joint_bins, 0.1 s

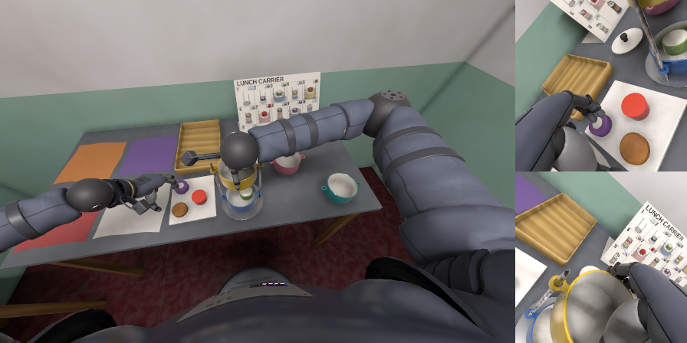R joints 86 20 -94 121 47 -95 101, 451 8 224, 2 1 -100, 100 1 2, 96, tips 16 -21 118, 22 114 120, 4 112 123, -12 108 121, -28 105 102. L joints 65 77 -90 128 48 -42 37, 433 254 132, 0 0 -100, -88 47 0, 72, tips 15 -4 125, 23 -90 125, 6 -91 125, -10 -40 66, -21 -39 60. Torso joints 736. Base. Head -9 54. Camera 122 -11 657, 58 -9 -81, -15 -99 0

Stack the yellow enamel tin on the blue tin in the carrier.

123 128 124 126 121 131 129 255 128 128 128 128 128 128 128 128 128 128 128 128 128 128 128 128 128 128 128 128 128 128 190 128 128 128 128 128 128 128 128 128 128 128 128 128 128 128 128 128 128 128 128 128
